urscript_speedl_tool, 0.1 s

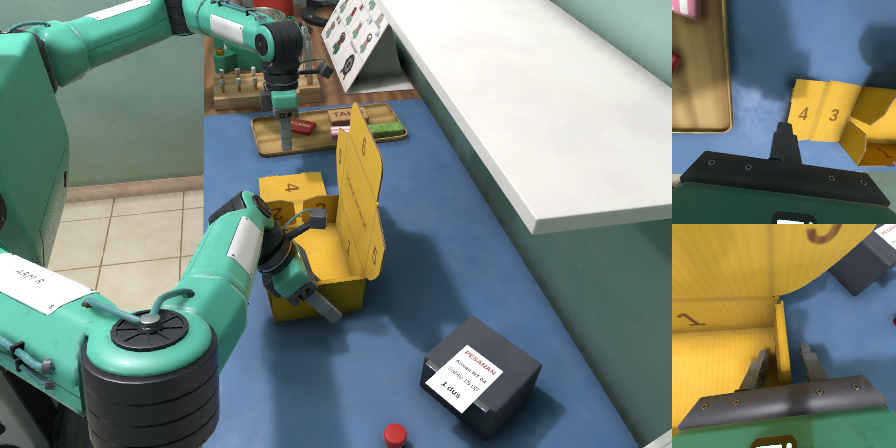R -7 678 596, 60 80 -3, 22 -21 -95, 46. L -99 619 982, 3 99 -17, 18 -17 -97, 0. Base. Camera 706, 0 65 76, 100 -1 0

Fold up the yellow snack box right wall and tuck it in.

speedl(in_tool([0.024, 0.021, -0.048, 0.06, -0.24, 0.03]), a=5) # right
rq_move(148) # right
speedl(in_tool([0.000, 0.000, 0.000, 0.00, 0.00, 0.00]), a=5) # left
rq_move(255) # left
set_base([0.000, 0.000, 0.00])
